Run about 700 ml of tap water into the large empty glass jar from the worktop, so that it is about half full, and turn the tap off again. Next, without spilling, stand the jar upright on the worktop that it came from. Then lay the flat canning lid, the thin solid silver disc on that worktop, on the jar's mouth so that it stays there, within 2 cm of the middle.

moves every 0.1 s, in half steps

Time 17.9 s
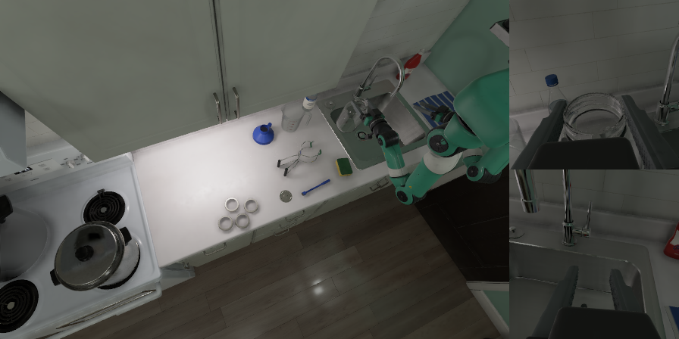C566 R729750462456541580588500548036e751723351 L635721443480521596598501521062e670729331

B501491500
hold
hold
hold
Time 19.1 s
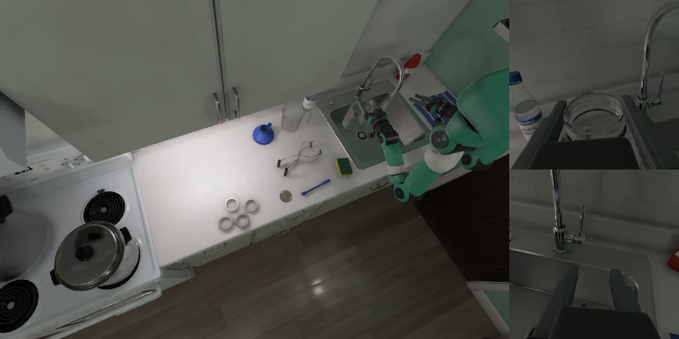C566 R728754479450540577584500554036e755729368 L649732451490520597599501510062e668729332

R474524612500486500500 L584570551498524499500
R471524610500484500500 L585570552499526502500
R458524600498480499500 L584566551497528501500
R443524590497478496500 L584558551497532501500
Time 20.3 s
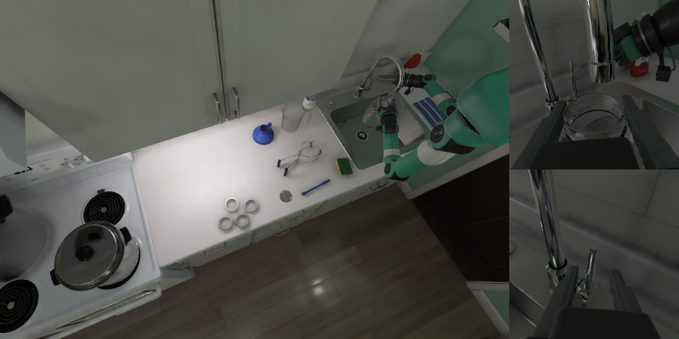C566 R693763520429548552560503580036e749719429 L692754474526521594596501473062e664732356

R456504530 L523496508
R470504520495500497500
R485504510
hold
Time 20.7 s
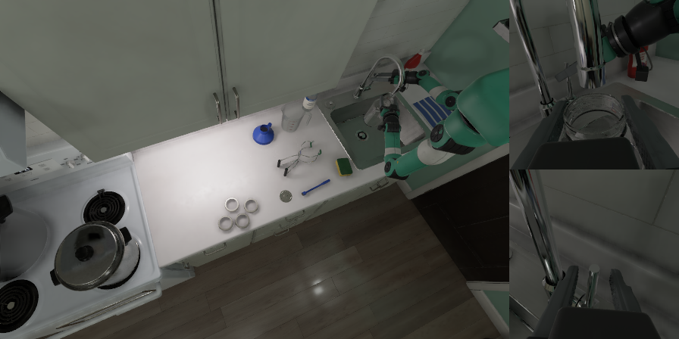C566 R688764523429550550560505580036e745712437 L694754475526521594596501473062e665732358

hold
hold
R500498500500498500464
hold
hold
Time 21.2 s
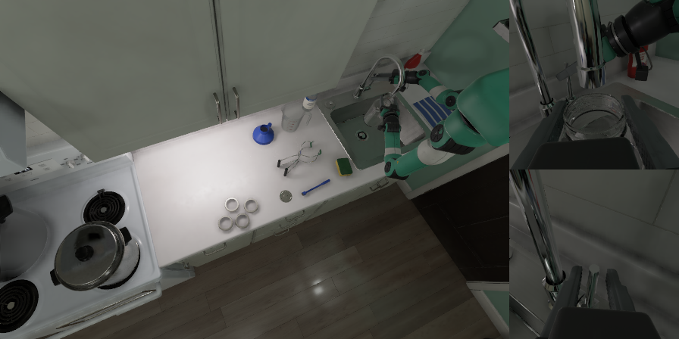C566 R688764523429550549559505580020e745711438 L694754475526521594596501473062e665732358

hold
hold
hold
R503500504503502499500
R505500496509500500500
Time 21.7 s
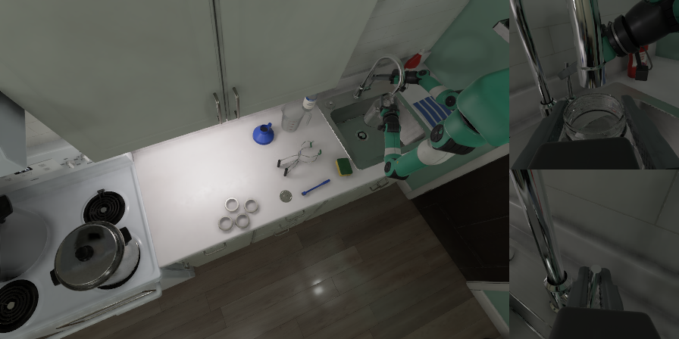C566 R687764523429550549559505581011e745711438 L694754475526521594596501473062e665732358

R509500489516498500500
R514502478530496501500
R518504469536492497500
R520508465541492496500
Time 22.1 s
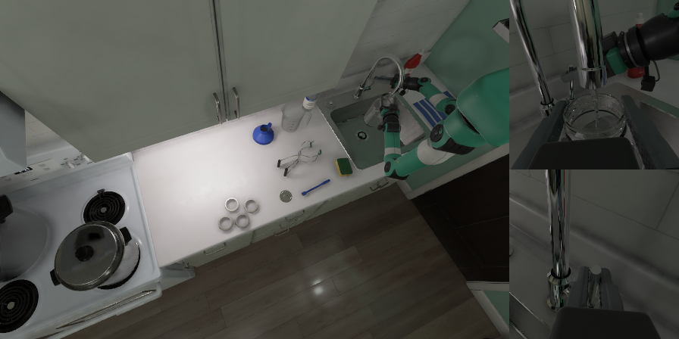C566 R689764519426539555557492582011e748718430 L694753475526521594596501473062e665732358

R519510467542492494500
R518514469543492492500
R516516472542492491500
R513516477535494490500
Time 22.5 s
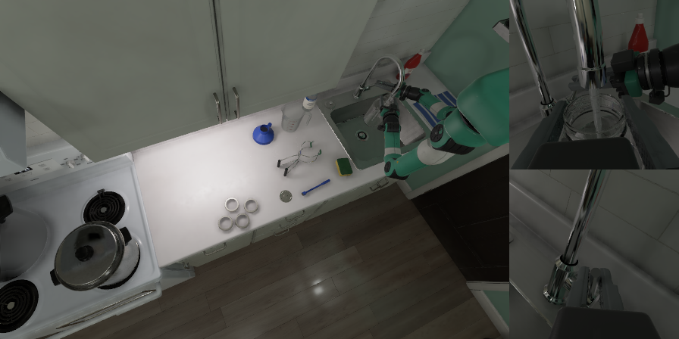C566 R692766513424525560553471580012e750722424 L694753475526521594596501473062e665732358

R512514484528498491500
R508508491518500492500
hold
hold
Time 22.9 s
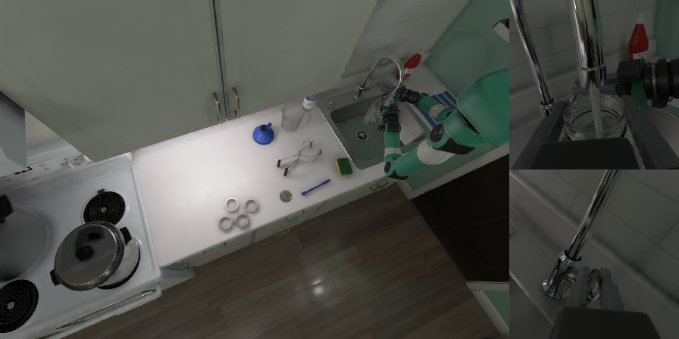C566 R692767511423521561551463577011e750722423 L694754475526521594596501473062e665732358

R504502500
hold
hold
hold
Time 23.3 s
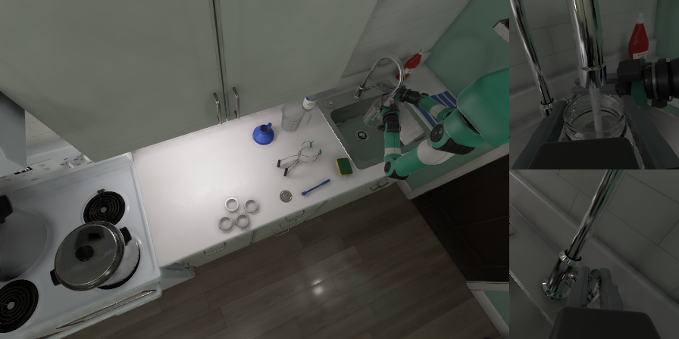C566 R692767511423521561551463577011e750722423 L694754475526521594596501473062e665732358

hold
hold
hold
hold
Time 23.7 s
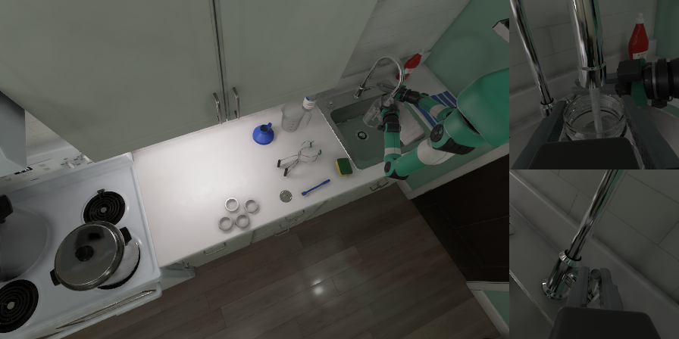C566 R692767511423521561551462577011e750722423 L694754475526521594596501473062e665732358

hold
hold
hold
hold
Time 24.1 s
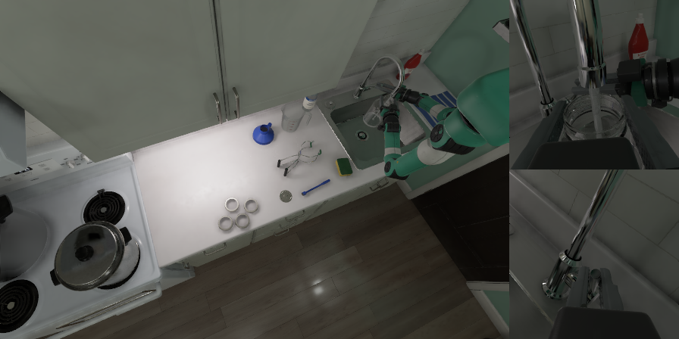C566 R692767511423521561551462577011e750722423 L694754475526521594596501473062e665732358

hold
hold
hold
hold
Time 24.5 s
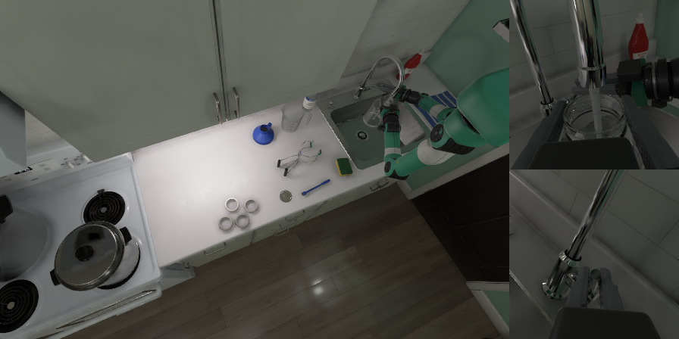C566 R692767511423521561551462577011e750722423 L694754475526521594596501473062e665732358

hold
hold
hold
hold
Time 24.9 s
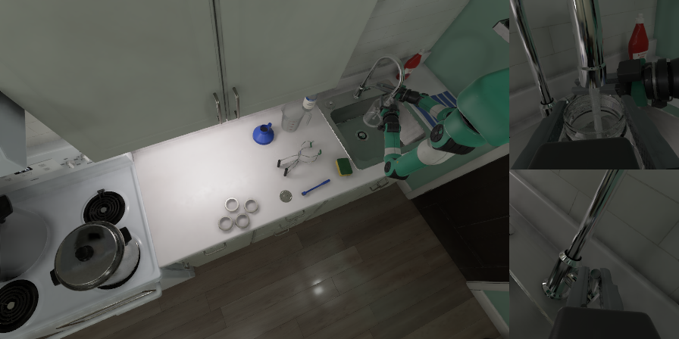C566 R692767511423521561551462577011e750722423 L694754475526521594596501473062e665732358

hold
hold
hold
hold
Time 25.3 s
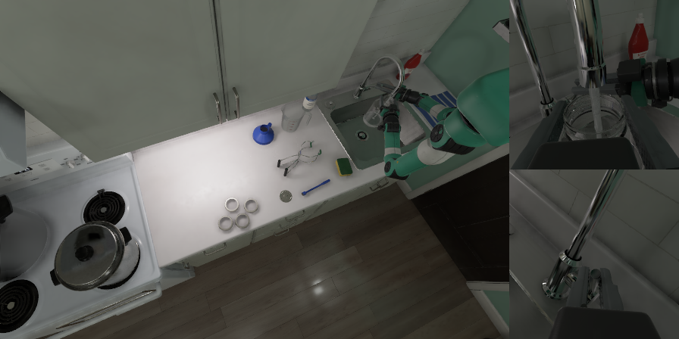C566 R692767511423521561551462577011e750722423 L694754475526521594596501473062e665732358

hold
hold
hold
hold
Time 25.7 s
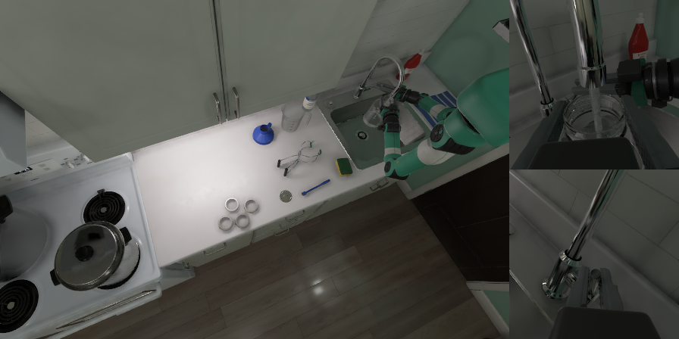C566 R692767511423521561551462577011e750722423 L694754475526521594596501473062e665732358

hold
hold
hold
hold
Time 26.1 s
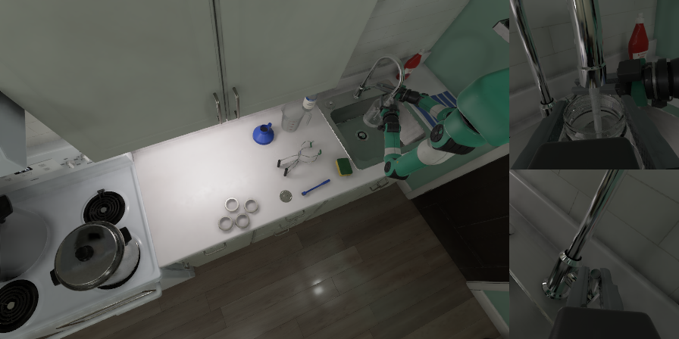C566 R692767511423521561551462577011e750722423 L694754475526521594596501473062e665732358

hold
hold
hold
hold
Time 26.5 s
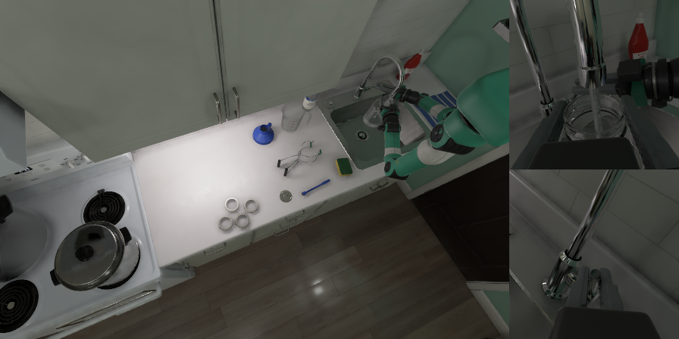C566 R692767511423521561551462577011e750722423 L694754475526521594596501473062e665732358

hold
hold
hold
hold
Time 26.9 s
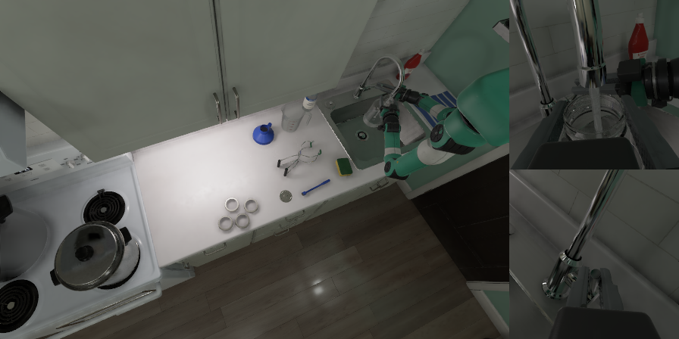C566 R692767511423521561551462577011e750722423 L694754475526521594596501473062e665732358

hold
hold
hold
hold
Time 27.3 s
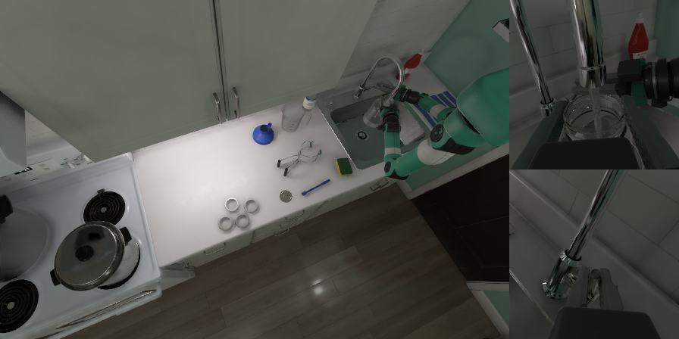C566 R692767511423521561551462577011e750722423 L694754475526521594596501473062e665732358

hold
hold
hold
hold
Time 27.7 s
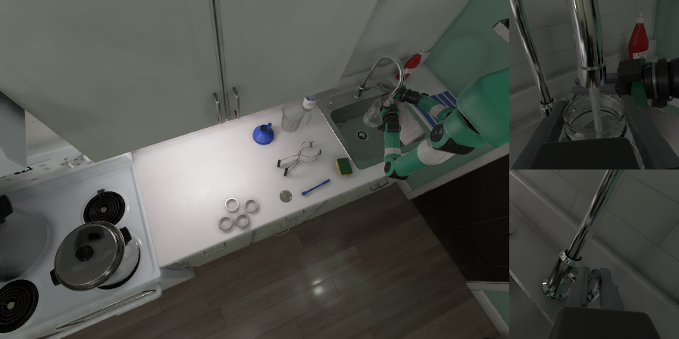C566 R692767511423521561551462577011e750722423 L694754475526521594596501473062e665732358

hold
hold
hold
hold
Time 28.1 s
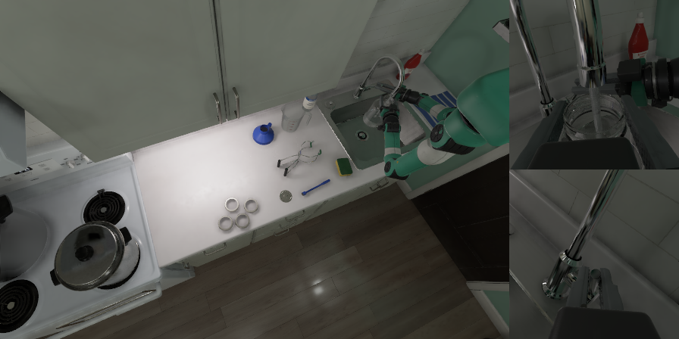C566 R692767511423521561551462577011e750722423 L694754475526521594596501473062e665732358

hold
hold
hold
hold
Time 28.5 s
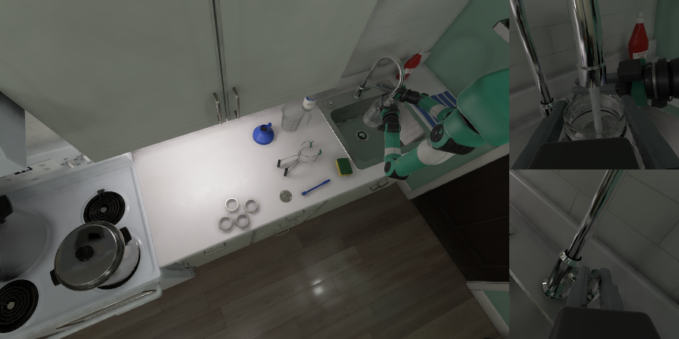C566 R692767511423521561551462577011e750722423 L694754475526521594596501473062e665732358

hold
hold
hold
hold
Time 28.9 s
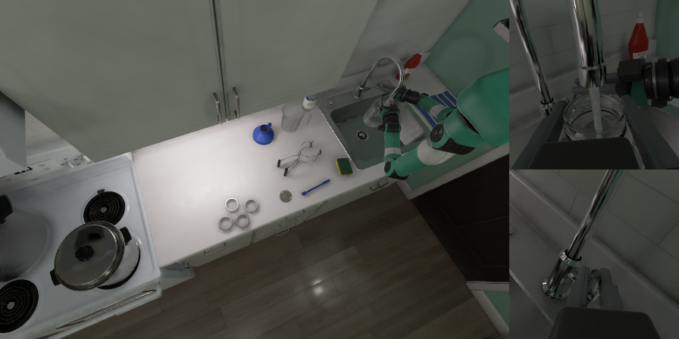C566 R692767511423521561551462577011e750722423 L694754475526521594596501473062e665732358

hold
hold
hold
hold
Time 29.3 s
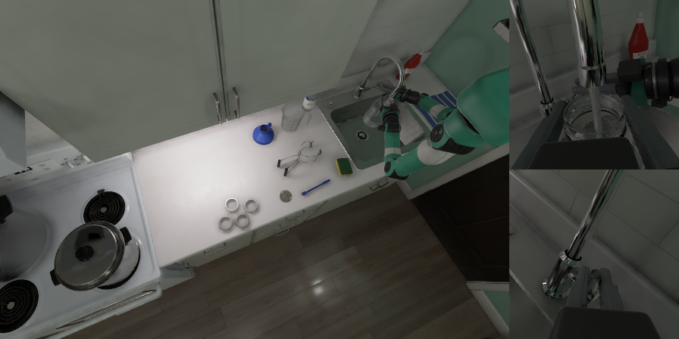C566 R692767511423521561551462577011e750722423 L694754475526521594596501473062e665732358

hold
hold
hold
hold
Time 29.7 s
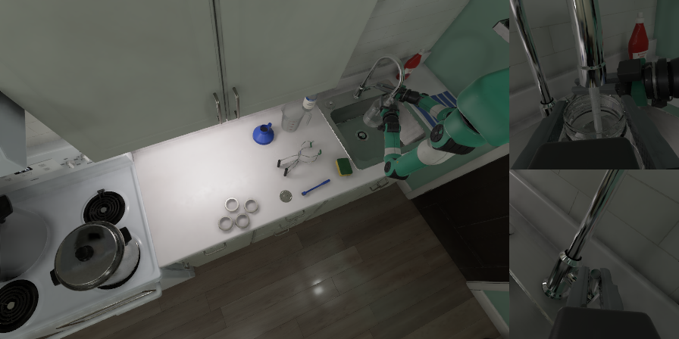C566 R692767511423521561551462577011e750722423 L694754475526521594596501473062e665732358

hold
hold
hold
hold
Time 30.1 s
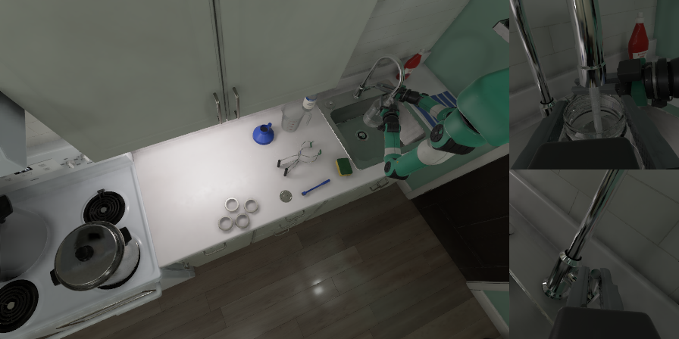C566 R692767511423521561551462577011e750722423 L694754475526521594596501473062e665732358

hold
hold
hold
hold
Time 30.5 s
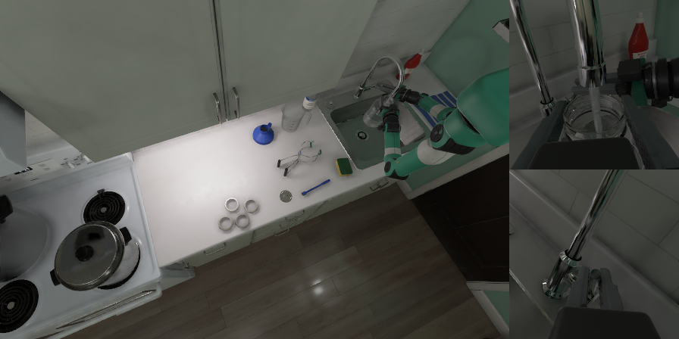C566 R692767511423521561551462577011e750722423 L694754475526521594596501473062e665732358

hold
hold
hold
hold
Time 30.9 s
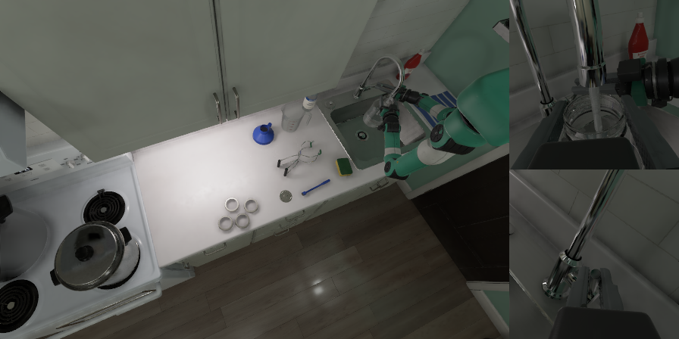C566 R692767511423521561551462577011e750722423 L694754475526521594596501473062e665732358

hold
hold
hold
hold
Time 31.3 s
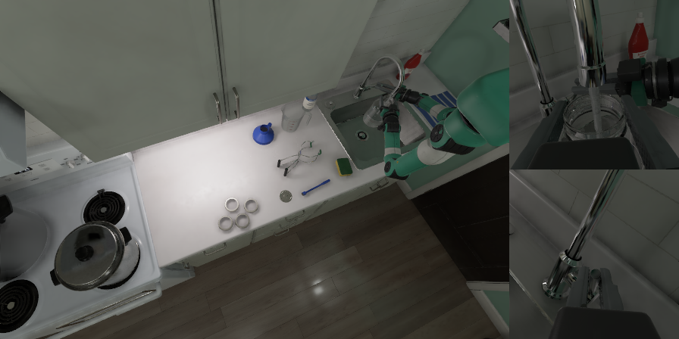C566 R692767511423521561551462577011e750722423 L694754475526521594596501473062e665732358

hold
hold
hold
hold
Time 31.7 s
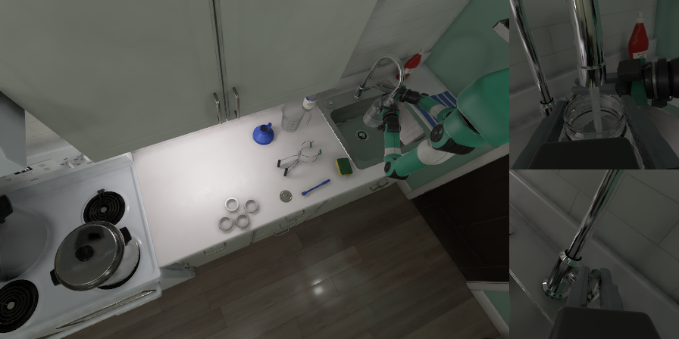C566 R692767511423521561551462577011e750722423 L694754475526521594596501473062e665732358

hold
hold
hold
hold
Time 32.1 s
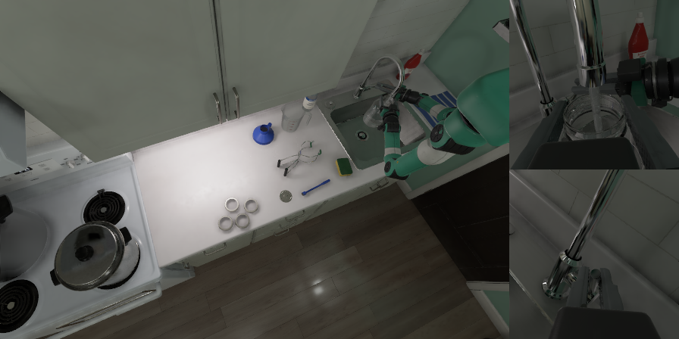C566 R692767511423521561551462577011e750722423 L694754475526521594596501473062e665732358

hold
hold
hold
hold
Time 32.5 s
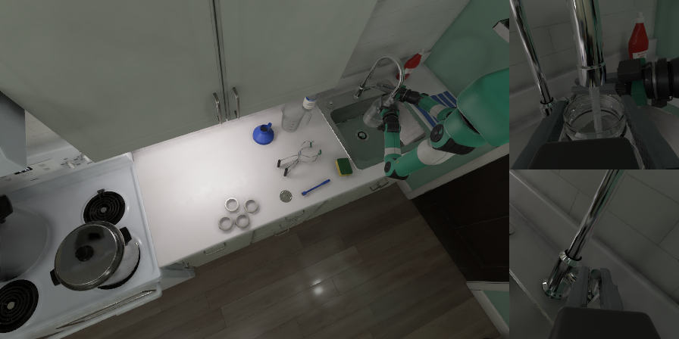C566 R693767511423521561551462577011e750722423 L694754475526521594596501473062e665732358

hold
hold
R502498505497504498500
R500496509489504499500
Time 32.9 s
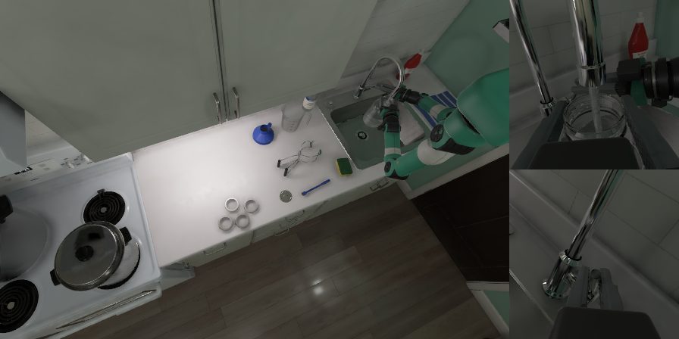C566 R692767511424522561551463577011e750722423 L694754475526521594596501473062e665732358

R497492517478506499500
R493488524469506501500
R491486529466508504500
R490486534465508505500
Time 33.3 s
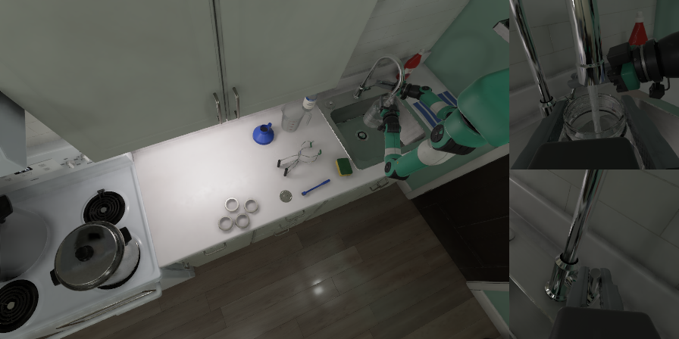C566 R691766514426534558554478581012e750722423 L694754475526522594596500473062e665731358

R489488535464508503500
R488490537464508503500
R488494537464510503500
R488496537469510503500
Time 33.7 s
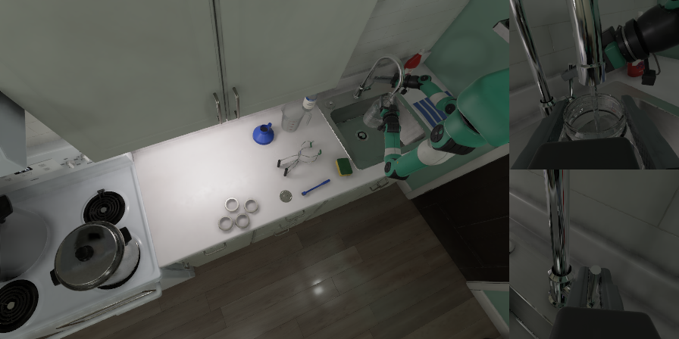C566 R689764520428547552557498582012e747717431 L694754475526522594596500473062e665732358

R491498532474508501500
R493500526481506501500
hold
hold
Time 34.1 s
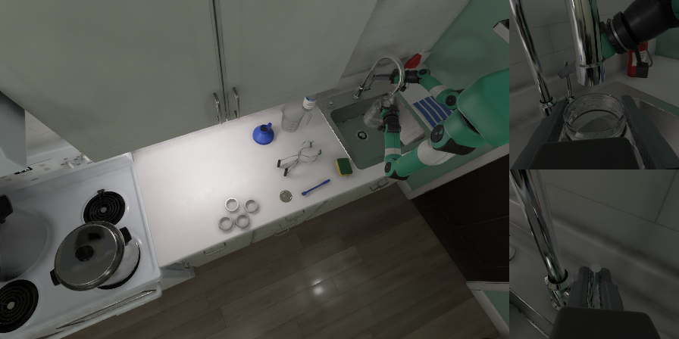C566 R688764523429552548559506580011e745711438 L694754474526521594596500473062e665732358

hold
hold
hold
hold
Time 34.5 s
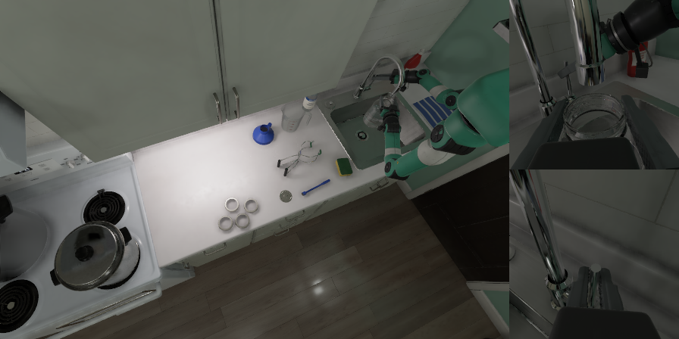C566 R688764523429552548559506580011e745711438 L694754475526521594596500473062e665732358

hold
hold
hold
hold
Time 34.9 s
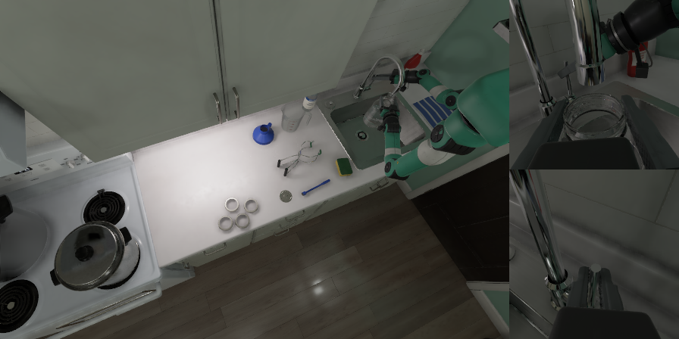C566 R688764523429552548559506580011e745711438 L694754475526521594596500473062e665732358

hold
hold
hold
hold
